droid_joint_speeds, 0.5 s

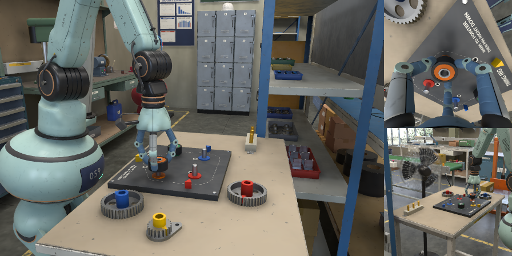R joints 22 11 129 6 32 -133, 316 -133 59, 0 0 -100, -27 96 0, 46, tips 0 -34 146, 20 12 146, -31 18 146. Torso joints 252. Base. Camera 573 -834 359, -21 94 -27, 98 22 0

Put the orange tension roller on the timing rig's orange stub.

[-0.01, 0.09, 0.02, 0.02, -0.11, -0.02, 0.78, 0.000, -0.013, 0.004, 0.013, 0.008, 0.007, -0.017, 0.011, 0.006, 0.000, 0.000, 0.000, 0.000]
